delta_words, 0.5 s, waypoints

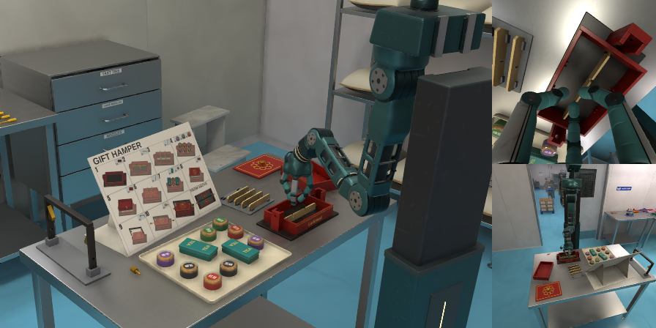R 190 865 1736, -1 100 4, 74 4 -68, 19, tips 0 -18 152, 16 9 152, -16 9 153. Base. Camera 936, 2 40 92, 100 -4 0

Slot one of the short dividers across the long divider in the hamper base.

R left 78 up 2 away 71 ccw 5 tipleft 2 open 1t500500500i500500500m500500500
